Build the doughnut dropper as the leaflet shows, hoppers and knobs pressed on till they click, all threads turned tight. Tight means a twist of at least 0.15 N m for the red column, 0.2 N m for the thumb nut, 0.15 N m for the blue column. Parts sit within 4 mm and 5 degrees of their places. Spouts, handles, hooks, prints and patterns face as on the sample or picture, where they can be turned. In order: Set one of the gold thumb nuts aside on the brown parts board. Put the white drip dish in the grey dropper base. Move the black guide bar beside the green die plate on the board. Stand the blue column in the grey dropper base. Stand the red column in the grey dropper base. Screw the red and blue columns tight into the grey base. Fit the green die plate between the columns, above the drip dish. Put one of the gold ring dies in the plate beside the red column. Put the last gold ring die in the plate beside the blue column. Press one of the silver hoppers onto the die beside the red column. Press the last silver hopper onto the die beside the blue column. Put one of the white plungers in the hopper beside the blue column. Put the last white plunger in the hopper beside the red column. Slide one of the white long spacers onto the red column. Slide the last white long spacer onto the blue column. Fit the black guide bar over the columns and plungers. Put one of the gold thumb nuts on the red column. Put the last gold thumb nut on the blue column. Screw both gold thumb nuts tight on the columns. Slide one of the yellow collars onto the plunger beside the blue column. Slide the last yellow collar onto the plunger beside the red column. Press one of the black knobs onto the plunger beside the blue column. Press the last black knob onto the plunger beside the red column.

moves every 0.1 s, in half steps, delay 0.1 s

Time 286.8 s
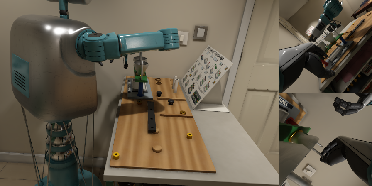C524 R504571568584510553447502585003t515537624i521556625m504556625e533539483 L454594575541591490412542522055t515488625i521419626m504418625e368613574

hold
R500502500
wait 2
Rt500506498i500496499m500498499
R500500500t500501500i500499500m500499500
Rt500499500i500501500m500501500
Rt500499500i500502500m500502500
Rt500498500i500503500m500503500
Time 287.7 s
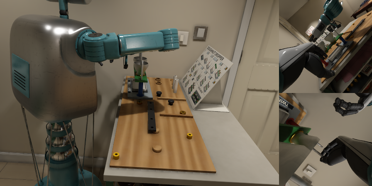C524 R504571568584510553447502585005t514536625i521556625m504556625e533539484 L454595575541591490412542522055t515488625i521419626m504418625e368613574

R500498500t500498500i500503500m500503500
Rt501494500i500506500m500506500
hold
Rm500504500
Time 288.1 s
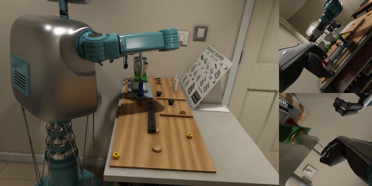C524 R504571568584510553447502585012t514533624i521560625m504560625e533539483 L454595575541591490412542522055t515488625i521419626m504418625e368613574

Ri500502500m500502500
R500498500t500498500i500502500m500502500
R500488500t500493500i500507500m500507500
R498472498t500491500i500509500m500509500
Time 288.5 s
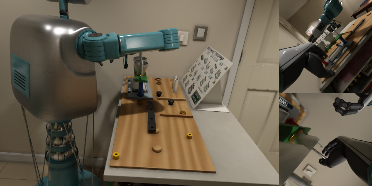C524 R504571568584510553447502585021t515529624i521565625m504565625e533539483 L454595575541591490412542522055t515488625i521419626m504418625e368613574

R505450495500500502500i500507500
R515436494499502506500e502452468
R521452495498508518500
R524476499496512528500
